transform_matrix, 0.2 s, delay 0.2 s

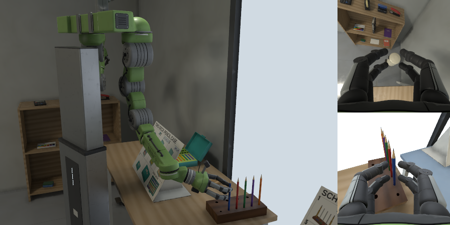R 185 -636 889, 68 -63 -37, -68 -73 0, 19, tips 18 -18 146, 18 17 147, -18 18 146, -18 -17 146. L 379 621 1322, 42 61 -67, 90 -35 25, 25, tips 18 21 147, 18 -20 147, -18 -20 147, -18 20 147. Base. Camera -743 -1280 1489, 66 71 -24, 73 -68 0
right matrix: 0.270 -0.682 0.680 0.185 -0.254 -0.732 -0.633 -0.636 0.929 -0.002 -0.370 0.889; gripper: 0.019; thumb: 0.018 -0.018 0.146; index: 0.018 0.017 0.147; middle: -0.018 0.018 0.146; ring: -0.018 -0.017 0.146
left matrix: 0.087 0.903 0.420 0.379 0.711 -0.351 0.609 0.621 0.698 0.246 -0.673 1.322; gripper: 0.025; thumb: 0.018 0.021 0.147; index: 0.018 -0.020 0.147; middle: -0.018 -0.020 0.147; ring: -0.018 0.020 0.147
base: 0.000 0.000 0.000

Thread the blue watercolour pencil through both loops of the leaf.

right matrix: 0.272 -0.684 0.677 0.185 -0.257 -0.729 -0.634 -0.635 0.927 -0.001 -0.374 0.836; gripper: 0.020; index: 0.018 0.018 0.147; middle: -0.018 0.018 0.147
left matrix: 0.087 0.904 0.419 0.379 0.711 -0.351 0.609 0.620 0.698 0.245 -0.673 1.322; index: 0.018 -0.021 0.147; middle: -0.018 -0.021 0.147; ring: -0.018 0.021 0.147
